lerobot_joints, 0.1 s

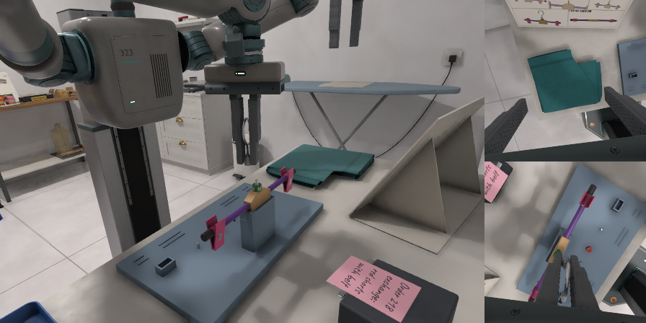R joints 110 27 -107 102 -74 79 -43, 586 -105 208, -1 0 -100, -92 -40 1, 14. L joints 125 54 -101 96 -67 106 -137, 560 370 396, 0 0 -100, 0 -100 0, 128. Torso joints 633. Camera 918 -494 396, -62 70 -36, 76 65 -5
{"right_j1.pos": 110.1, "right_j2.pos": 27.4, "right_j3.pos": -107.3, "right_j4.pos": 102.3, "right_j5.pos": -73.6, "right_j6.pos": 79.3, "right_j7.pos": -43.1, "right_grip.pos": 11, "left_j1.pos": 125.4, "left_j2.pos": 53.8, "left_j3.pos": -100.9, "left_j4.pos": 95.9, "left_j5.pos": -67.4, "left_j6.pos": 105.5, "left_j7.pos": -136.7, "left_grip.pos": 100, "t1.pos": 632.6}

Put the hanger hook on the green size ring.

{"right_j1.pos": 108.0, "right_j2.pos": 25.7, "right_j3.pos": -107.2, "right_j4.pos": 100.9, "right_j5.pos": -75.5, "right_j6.pos": 78.2, "right_j7.pos": -47.9, "right_grip.pos": 0, "left_j1.pos": 125.5, "left_j2.pos": 53.8, "left_j3.pos": -100.9, "left_j4.pos": 96.0, "left_j5.pos": -67.3, "left_j6.pos": 105.5, "left_j7.pos": -136.7, "left_grip.pos": 100, "t1.pos": 632.7}
